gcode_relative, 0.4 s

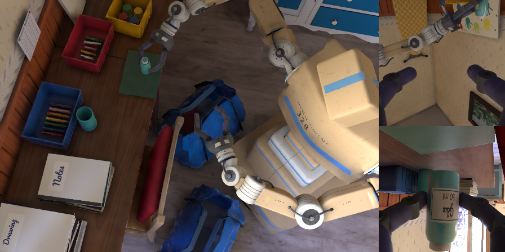R 448 -582 105, 83 28 -49, -32 95 -1, 29, tips 0 -22 146, 0 23 146. L 396 -270 187, -23 -97 2, 97 -23 0, 58, tips 0 37 146, 0 -37 147. Camera 819 105 1508, -24 -26 -93, -82 58 5

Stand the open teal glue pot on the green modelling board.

T1 G91 G1 X2.7 Y-23.0 Z-33.2 A0.8 B-0.1 C-5.0 S14.0
T2 G91 G1 X0.0 Y0.0 Z0.0 A0.0 B0.0 C0.0 S57.9
